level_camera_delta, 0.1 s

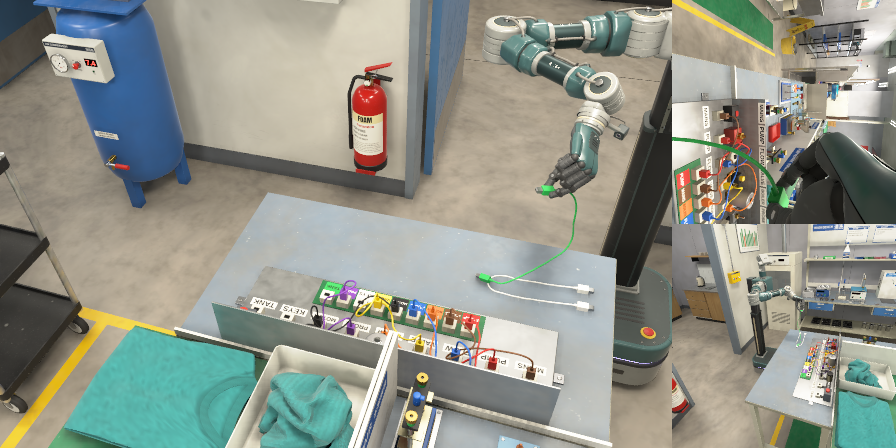R 410 873 1025, -71 70 -11, 14 -1 -99, 4, tips 16 34 124, 16 62 126, 7 45 63, -10 43 56, -22 42 51. Base. Camera 2003, -4 68 73, 100 5 0

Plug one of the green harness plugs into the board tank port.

R500445496501491499496t500507498i501491497m500500500r500500500l500500501 B500500500
